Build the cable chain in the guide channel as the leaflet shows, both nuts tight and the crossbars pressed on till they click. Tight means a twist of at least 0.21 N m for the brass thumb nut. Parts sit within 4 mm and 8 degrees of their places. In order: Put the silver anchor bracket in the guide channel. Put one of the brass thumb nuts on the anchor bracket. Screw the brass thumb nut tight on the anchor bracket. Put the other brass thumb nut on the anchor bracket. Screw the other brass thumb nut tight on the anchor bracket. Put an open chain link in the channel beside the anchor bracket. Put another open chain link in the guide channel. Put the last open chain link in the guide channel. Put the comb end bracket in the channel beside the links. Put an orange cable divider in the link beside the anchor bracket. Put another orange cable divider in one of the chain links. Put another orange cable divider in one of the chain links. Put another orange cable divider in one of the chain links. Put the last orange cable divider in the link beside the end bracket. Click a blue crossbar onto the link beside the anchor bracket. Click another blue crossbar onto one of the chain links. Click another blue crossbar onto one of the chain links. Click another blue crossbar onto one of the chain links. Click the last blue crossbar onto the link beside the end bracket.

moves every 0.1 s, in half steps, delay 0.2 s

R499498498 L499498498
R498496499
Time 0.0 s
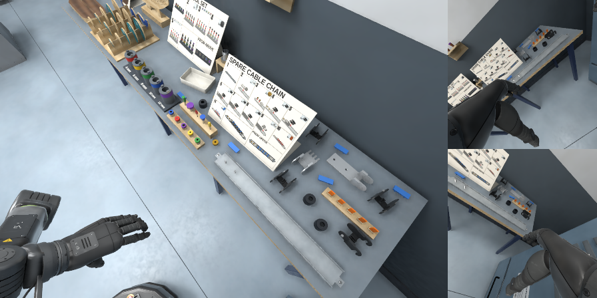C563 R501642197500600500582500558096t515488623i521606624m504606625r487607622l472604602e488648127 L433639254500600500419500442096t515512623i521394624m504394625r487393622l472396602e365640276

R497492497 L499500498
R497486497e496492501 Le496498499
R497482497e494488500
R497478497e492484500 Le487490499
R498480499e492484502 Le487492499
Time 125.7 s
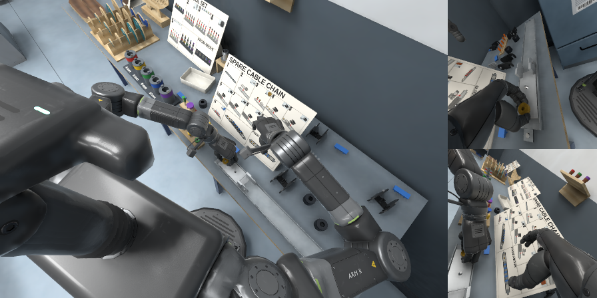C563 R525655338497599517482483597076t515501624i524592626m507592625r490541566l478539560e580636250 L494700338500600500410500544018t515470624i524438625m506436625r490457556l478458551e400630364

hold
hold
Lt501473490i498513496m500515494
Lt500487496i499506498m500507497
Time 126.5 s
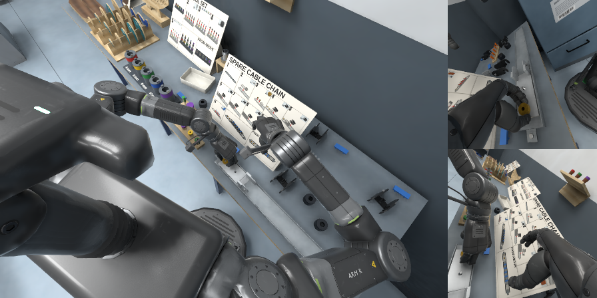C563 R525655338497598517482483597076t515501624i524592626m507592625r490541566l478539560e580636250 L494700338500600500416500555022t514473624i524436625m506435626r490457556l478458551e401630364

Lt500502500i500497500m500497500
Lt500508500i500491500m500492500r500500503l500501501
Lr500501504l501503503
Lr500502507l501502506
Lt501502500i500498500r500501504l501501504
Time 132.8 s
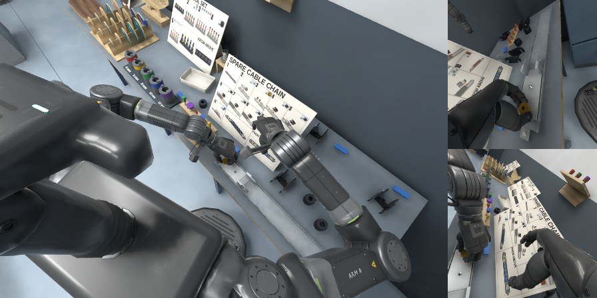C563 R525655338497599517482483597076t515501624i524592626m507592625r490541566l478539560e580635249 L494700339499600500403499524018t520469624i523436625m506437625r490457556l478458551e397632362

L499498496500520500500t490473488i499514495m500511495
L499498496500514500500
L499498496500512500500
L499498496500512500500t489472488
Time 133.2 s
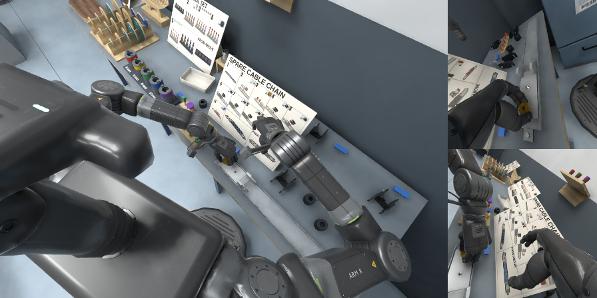C563 R525655338497599517482483597076t515501624i524592626m507592625r490541566l478539560e580635249 L494700339499600500408500539018t520470624i524436625m506438625r490457556l478458551e400629364

L499498498500512500500
L499498498500512500500t488473488i498511496
L499498498500512500500
L499496498500510500500
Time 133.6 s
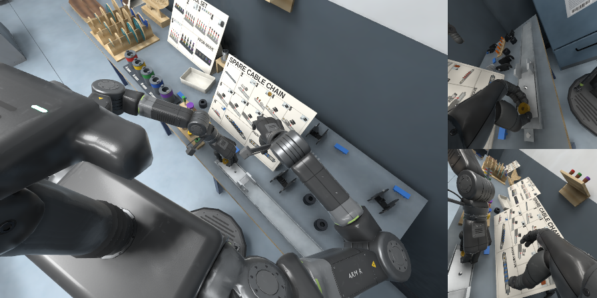C563 R525655338497599517482483597076t515501624i524592626m507592625r490541566l478539560e580635249 L493700339500600500411500546017t518469624i525437625m506437625r490457556l478458551e400629364

L499496496500510500500t498475490i497512496e509492504
L501498496500512500500
L501498496500512500500t500475490i497513496m500512495
L499496496500508500500
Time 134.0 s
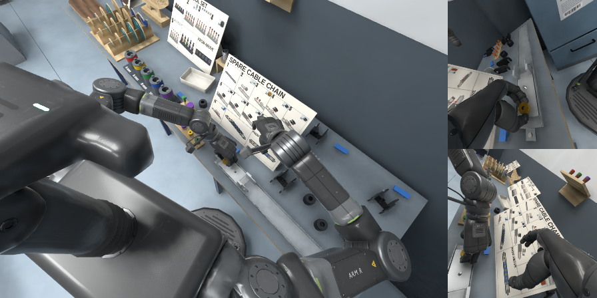C563 R525655338497599517482483597076t515501624i524592626m507592625r490541566l478539560e580635249 L494700339500600500414500552017t511469623i525436625m506437625r490457556l478458551e402628365

L498498494500506500500
hold
hold
L498498494500508500500t500474490i497514495
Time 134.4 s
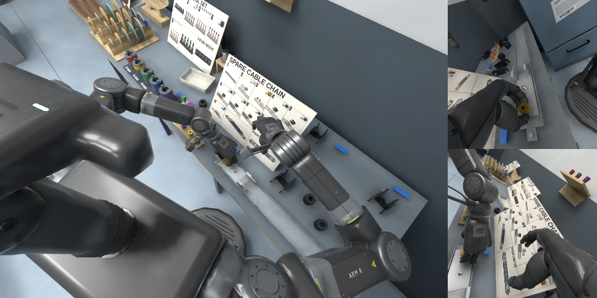C563 R525655338497599517482483597076t515501624i524592626m507592625r490541566l478539560e580635249 L494700339500600500416500555017t512469623i525436625m505437625r490457556l478458551e402628365

L498498494500512500500
L498498494501516502500
L498498494501516502500
L498498494500516500500
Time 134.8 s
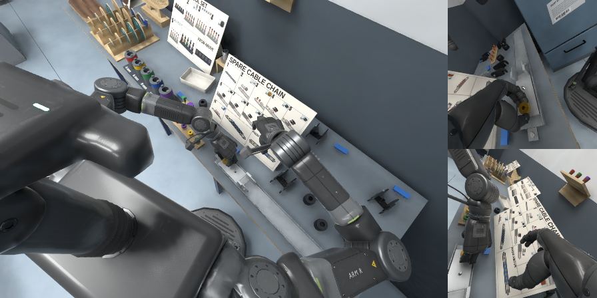C563 R525655338497599517482483597076t515501624i524592626m507592625r490541566l478539560e580635249 L494700339500600500419500559017t513469624i525436625m505438625r490457556l478458551e403628365

L498498494498516501500
L498498492498518501500t498473489m501509496
L498498492500518500500
L496498493500516500500
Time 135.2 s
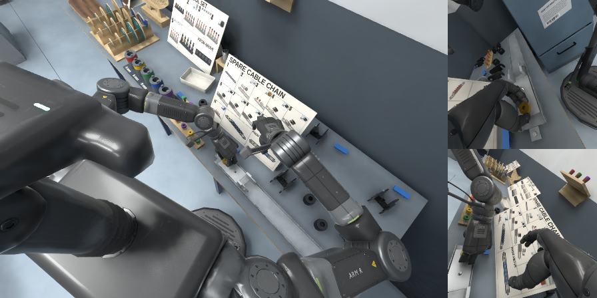C563 R525655338497599517482483597076t515501624i524592626m507592625r490541566l478539560e580635249 L494700339500600500426500568017t516470624i525436625m505439624r490457556l478458551e405628365

L496498493498516501500
L496498493499514502500i497516494m501508497
L495498491501510502500
L498498499500498500500
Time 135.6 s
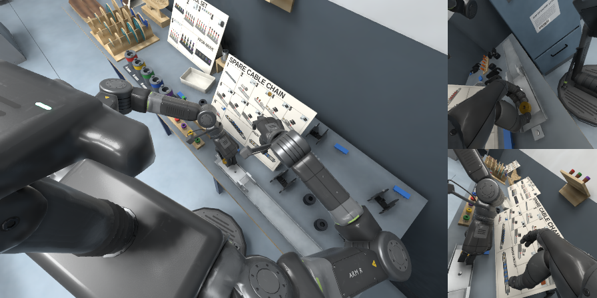C563 R525655338497599517482483597076t515501624i524592626m507592625r490541566l478539560e580635249 L494700339500600500433500574018t517470624i525435625m505439624r490457556l478458551e407629365

hold
L497498497
hold
hold
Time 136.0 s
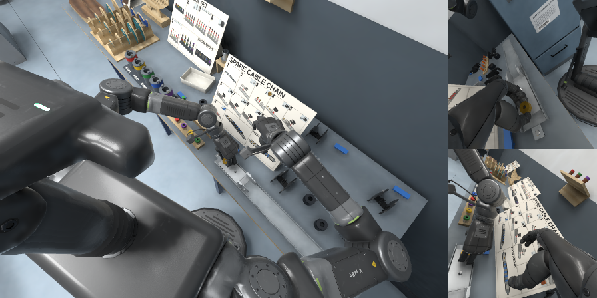C563 R525655338497598517482483597076t515501624i524592626m507592625r490541566l478539560e580635249 L494700340500600500432500573018t517470624i525435625m506439625r490457556l478458551e406629365

R498496499 L499498498500500500500
Lt494473489
hold
R499498498
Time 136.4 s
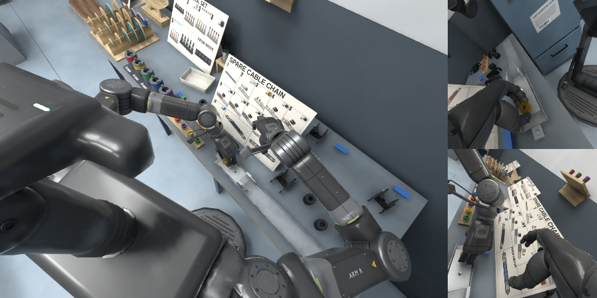C563 R525655338497599517482483597076t515501624i524592626m507592625r490541566l478539560e580635249 L494700340500600500431500573018t517470624i525435625m506439625r490457556l478458551e406629365

R499496498 L499498498500500500500t498473490i496519494m500509497
Lt507477492i496520493m500509497
hold
L496498499t509476491
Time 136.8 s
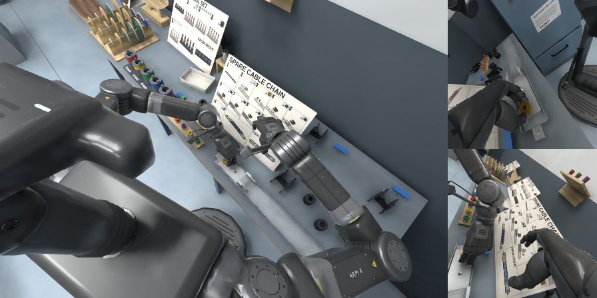C563 R525655338497599517482483597076t515501624i524592626m507592625r490541566l478539560e580635249 L495700340500600500431500572012t507466622i525436625m506441625r490457556l478458551e406629365

Lt507480493i496516494m500506497
Lt502492498i498506498m500502499
Lt499500500i500499500m500499500
R498498499 Lt500501500i500499500m500499500
Lt500502500i500499500m500498500
Lt500502500i500498500m500498500
Lt501505500i500496500m500494500r500500501l500500501
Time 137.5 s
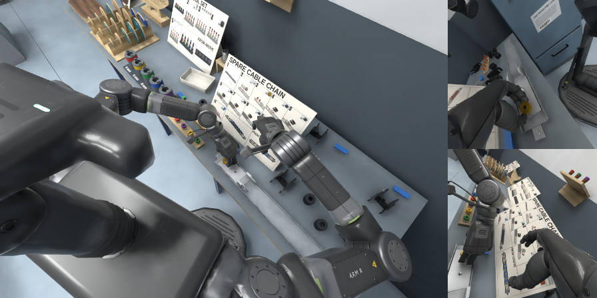C563 R525655338497598517482483597076t515501624i524592626m507592625r490541566l478539560e580635250 L494700340500600500431500573018t507468623i526433626m506439625r490457556l478458551e406629365

Lt504511501i499490500m500486500r500501502l500502504
Lt506510501i498492500m500485499r500502506l501503504
Lt505507501i498497500m500492500r500501504l500501503
Lt503503500m500499500l500500502
Lr500500502l500500502
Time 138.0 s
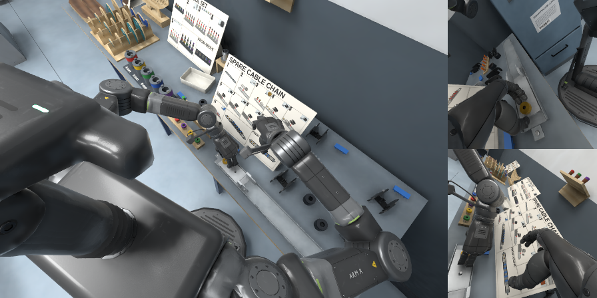C563 R525655338497598517482483597076t515501624i524592626m507592625r490541566l478539560e580635250 L494700339500600500431500573039t512479624i525424626m506424625r490459560l478460554e406629365

L499496498t501501500m500502500
L499484498500502500500r500500502l501500502
L497468497r500500502
L497456497r500500502l500500502
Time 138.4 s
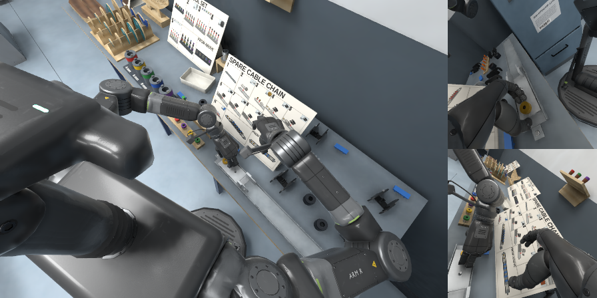C563 R525655338497599517482483597076t515501624i524592626m507592625r490541566l478539560e580635250 L494699339500600500432500573040t514481624i524426626m506425625r490459563l478460557e406629365

L497450497t501500500r500500502l500500502
L500456500
L498468499r500501501
L498484499
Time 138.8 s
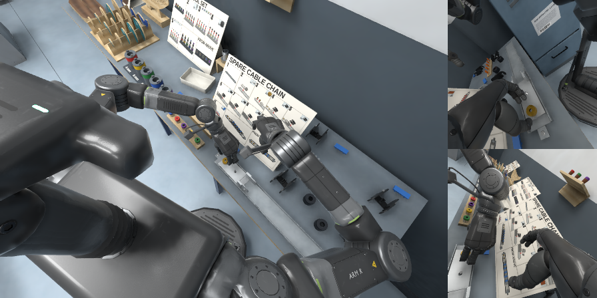C563 R525655338497598517482483597076t515501624i524592626m507592625r490541566l478539560e580635250 L494690339500600500432500573040t515481624i524426626m506426625r490459565l478460559e405625366

L499492498l501501500
hold
hold
hold
hold
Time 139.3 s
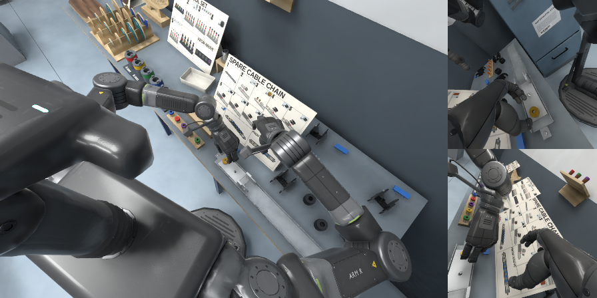C563 R525655338497598517482483597076t515501624i524592626m507592625r490541566l478539560e580635250 L494688339500600500432500573040t515481624i524426626m506426625r490460566l479461559e405624366

hold
L499500498
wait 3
Li500499500
Lt500506501i499492501m500509495
Lt500517502i496481502m499525480
Lt500523501i494478500m499527464
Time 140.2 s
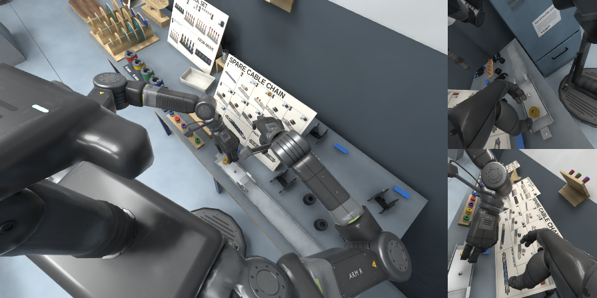C563 R525655338497598517482483597076t515501624i524592626m507592625r490541566l478539560e580635250 L494688339500600500432500573041t515481624i524425626m506426625r490460566l479461559e405624366

Lt500524498i494481497m501518460
Li495488496m501506476
Lm501501488
Lm500500494
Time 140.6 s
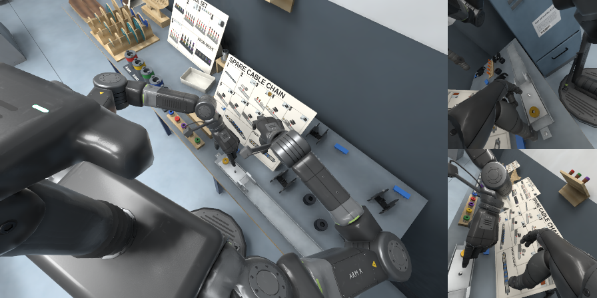C563 R525655338497598517482483597076t515501624i524592626m507592625r490541566l478539560e580635250 L494688339500600500432500573068t515509624i517397625m506456580r490460566l479461559e405624366

hold
Lt500498501i500501501
L494490500500498500500t500490501i500513502
L488476501500492500500t500484501i500518502
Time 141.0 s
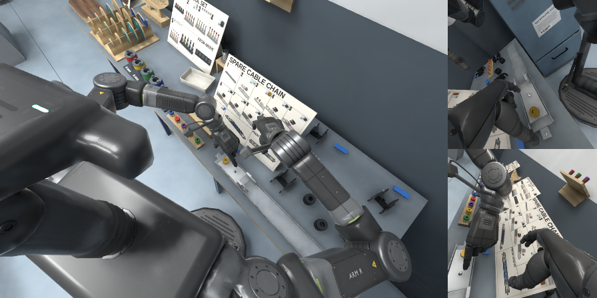C563 R525655338497598517482483597076t515501624i524592626m507592625r490541566l478539560e580635250 L494688339500600500432500573071t515512623i515395624m506456574r490460566l479461559e405624366

L477450506500484500500t500487501e464466506
L464422512500478500500i500511500e448448506
L454404523500476500500i500511500
L451402534500474500500t500499498i500511500
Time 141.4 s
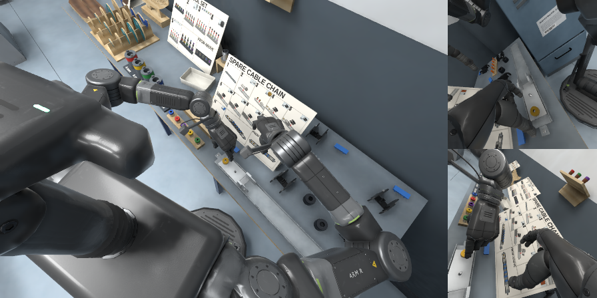C563 R525655338497598517482483597076t515501624i524592626m507592625r490541566l478539560e580635249 L490679341500600500425500566045t515495626i515414626m506456574r490460566l479461559e398617367

L453408546500474500500t500493499i500504500
L453414556500474500500t500491500i500504500
L458424567501472502500t500489500
L462434579501470502500t500498500i500505499
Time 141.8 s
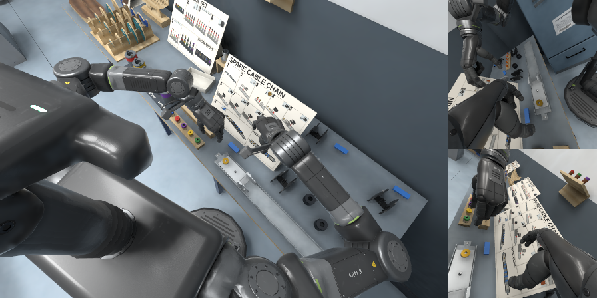C563 R525655338497598517482483597076t515501624i524592626m507592625r490541566l478539560e580635249 L480659350501600500414500551035t515490625i515423626m506456574r490460566l479461559e383608365

L467446590500468500500t500489498i501514497m500500498r500499498l500499498e465470487
L471460597500468500500t500497500i500499500m500500501r500499500l500499500
R499498498 L477476604500468500500t500494499i500502500m500501500
L484492606500466500500t500501500i499493501m500500501r500500501l500500501
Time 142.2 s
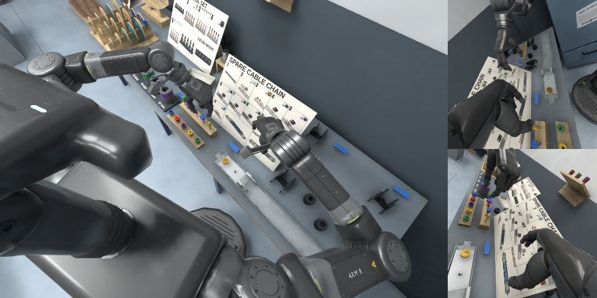C563 R525655338497599517482483597076t515501624i524592626m507592625r490541566l478539560e580635250 L473648369500600500404500529021t515480624i516432624m506456573r490459565l479461558e375602362

L490508608501466502500
L498520606501466502500
L503534603500466500500e528506511
L506544598502464499500
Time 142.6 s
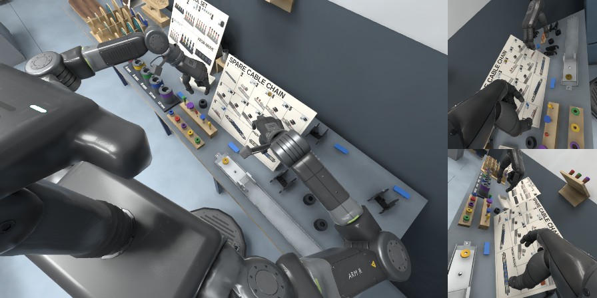C563 R525655338497599517482483597076t515501624i524592626m507592625r490541566l478539560e580635250 L470649392500600499400500505025t515481624i515426625m506456574r490459566l479460559e377603363

L511554592502464501500
L516566587502464501500
L522574579502466499500
L524580572502464499500
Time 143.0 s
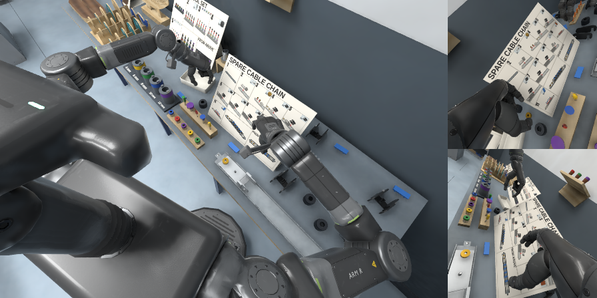C563 R525655338497599517482483597076t515501624i524592626m507592625r490541566l478539560e580635249 L472660413500600499402499479025t515481624i515425625m506456574r490459566l479460559e385606366

L527586561504462499500e559530511
L531594552504460501500
L530592533502462501500
L528586517502464499500
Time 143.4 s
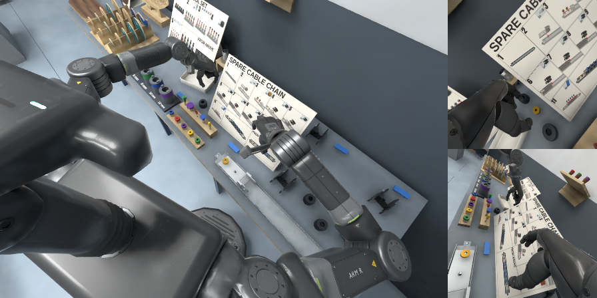C563 R525655338497599517482483597076t515501624i524592626m507592625r490541566l478539560e580635249 L477678427500600499411499454025t515481624i515425625m506456574r490459566l479460559e398613368

L521564507504470499500
L512536499504480499500
L505514496502490499500
hold
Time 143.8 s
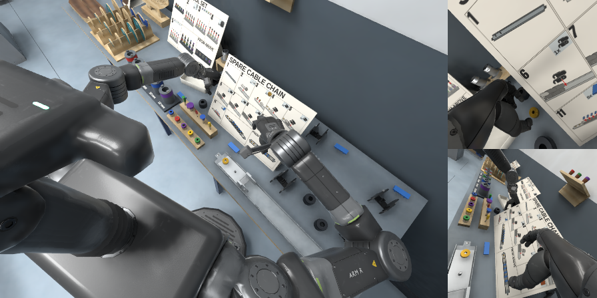C563 R525655338497599517482483597076t515501624i524592626m507592625r490541566l478539560e580635249 L482692430500600500423500436025t515481624i515425625m506456574r490459566l479460559e405619368

hold
hold
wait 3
Le496518495
Le495532491
